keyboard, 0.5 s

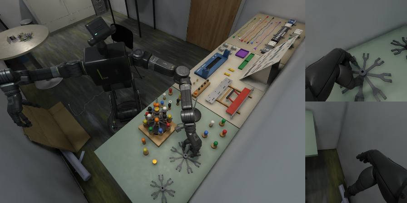R -675 634 415, 20 98 1, 5 0 -100, 96, tips 15 -12 123, 21 106 124, 4 106 125, -13 107 122, -28 104 102. L 151 863 276, -29 92 -26, -66 0 75, 23, tips 15 -20 124, 15 -74 126, 6 -44 74, -10 -40 66, -21 -39 59. Base. Camera 913, -5 80 60, 100 6 0

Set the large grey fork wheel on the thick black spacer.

L> a7 f24 s6 x11 thumb 0 -8 0 index 0 9 0
